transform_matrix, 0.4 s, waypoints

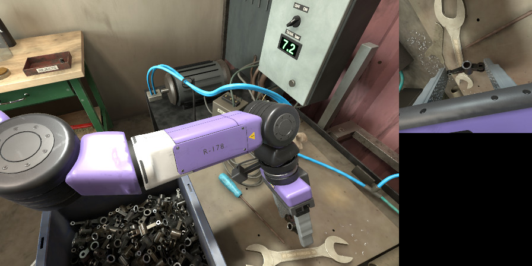R 503 -749 892, -19 -45 -87, 75 51 -42, 70. Camera 267 -625 1366, 64 28 -72, 39 -92 -1
matrix: -0.634 0.750 -0.188 0.503 0.735 0.510 -0.447 -0.749 -0.239 -0.421 -0.875 0.892; gripper: 0.070

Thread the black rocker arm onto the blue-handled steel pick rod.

matrix: -0.390 0.890 -0.236 0.491 0.844 0.243 -0.479 -0.751 -0.369 -0.386 -0.845 0.887; gripper: 0.055
